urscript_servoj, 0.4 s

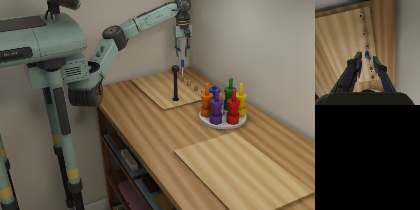R joints -55 108 78 62 -101 -109 -91, 789 227 160, 0 -1 -100, 98 -18 0, 30. Torso joints 610. Base. Camera -53 -1269 747, 37 81 -45, 90 -43 -3
servoj([-0.9612, 1.8791, 1.3563, 1.0903, -1.7620, -1.8945, -1.5853])
rq_move(191)
set_torso([0.610])
set_base([0.000, 0.000, 0.0000])

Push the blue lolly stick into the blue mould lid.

servoj([-0.9932, 1.8456, 1.3919, 1.1589, -1.7637, -1.8372, -1.6080])
rq_move(190)
set_torso([0.609])
